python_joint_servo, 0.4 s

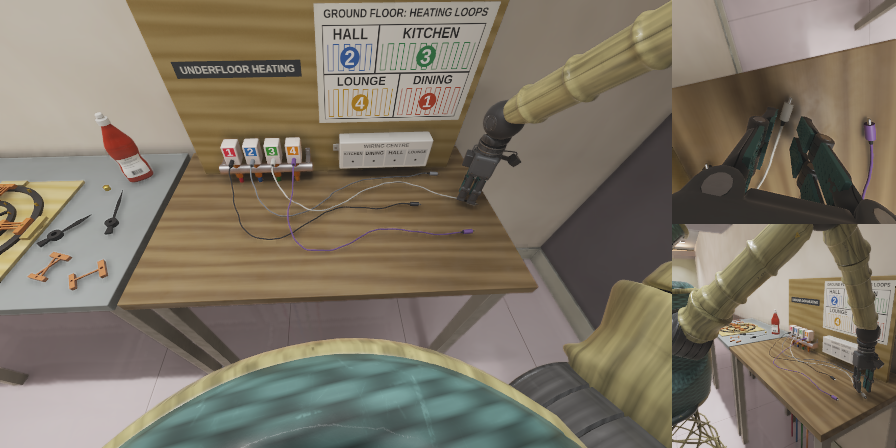R joints 150 38 -10 110 -45 -40 136, 624 -534 41, -1 0 -100, -79 62 0, 29. Torso joints 598. Base. Head -12 49. Camera 126 -18 593, 64 -14 -76, -22 -98 0
arm.servo_j([2.621, 0.668, -0.171, 1.914, -0.791, -0.689, 2.375])
arm.gripper.move(0.029)
torso.move(0.598)
base.move(0.000, 0.000, 0.000)
head.move(-0.217, 0.861)

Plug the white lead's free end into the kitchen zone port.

arm.servo_j([2.603, 0.673, -0.169, 1.912, -0.805, -0.666, 2.392])
head.move(-0.215, 0.860)
